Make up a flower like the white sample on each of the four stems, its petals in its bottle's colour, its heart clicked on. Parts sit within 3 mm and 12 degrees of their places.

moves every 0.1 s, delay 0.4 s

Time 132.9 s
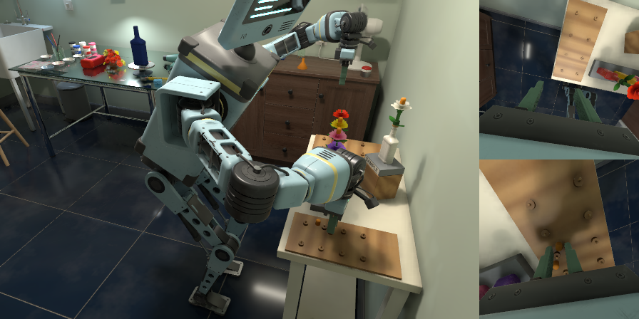C534 R569672414500600500453500412023e508603369 L602612555500600500470500405060e570583620

R500500500500500500477
hold
hold
hold
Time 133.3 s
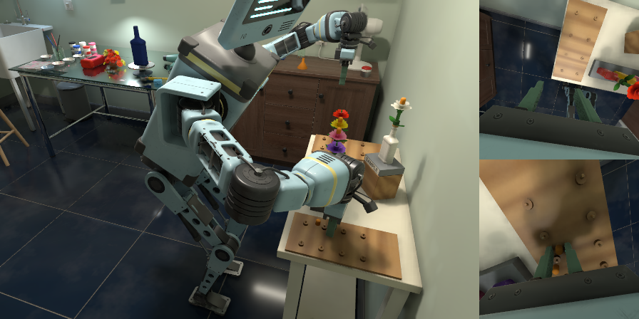C534 R569674414500600500453500412023e508604370 L602612555500600500470500405060e570583620

R500498500
R500492500
R500483500
R500471501500499500500
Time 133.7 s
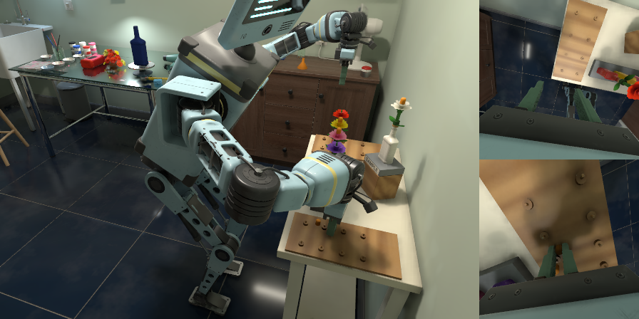C534 R569674414500600500453500412014e508604370 L602612555500600500470500405060e570583620

R500460502e497481498
R500452502500498500500e498477499
R500448502500497500500e500477501
R500447503500497501500
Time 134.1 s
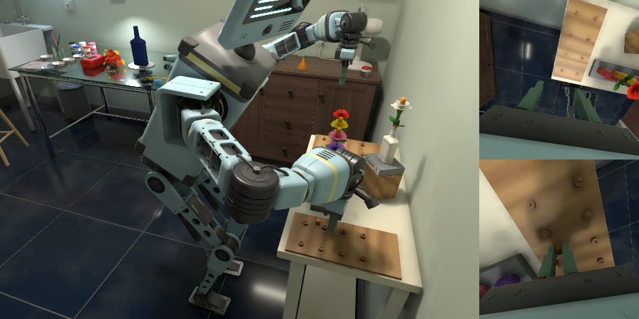C534 R569667414500600500453500412014e508601369 L602612555500600500470500405060e570583620

R501445503500497501500
R501445503500497500500
R501445503500497500500e504476506
R501447504500497500500e506475508
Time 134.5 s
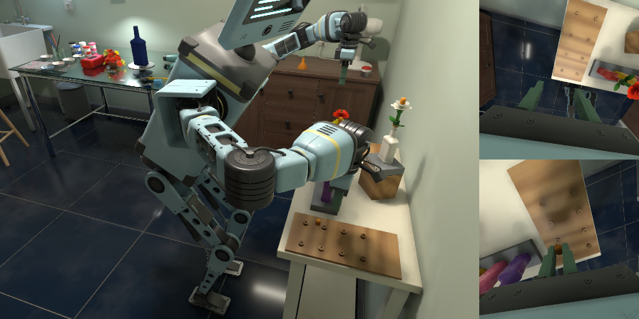C534 R569646415500600500456500410014e507592369 L602612555500600500470500405060e570583620

R501448507500497500500e506475509
R503458520500497500500
R505470535500496501500
R508487546499496501500
